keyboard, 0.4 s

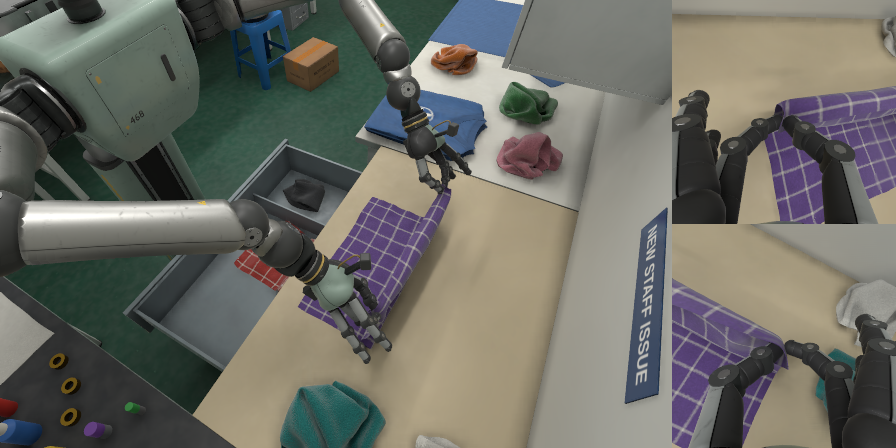R 43 652 264, 68 70 -22, -5 -25 -97, 0, tips 0 -9 144, 23 78 145, 0 7 145, -23 86 142. L 224 656 582, 40 70 -60, -72 -16 -67, 0, tips 0 8 146, 23 -81 144, 0 -7 148, -23 -78 145. Base. Camera 1592, -4 81 59, 100 4 0

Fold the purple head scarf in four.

R> d1 f3 s1 L> d1 f2
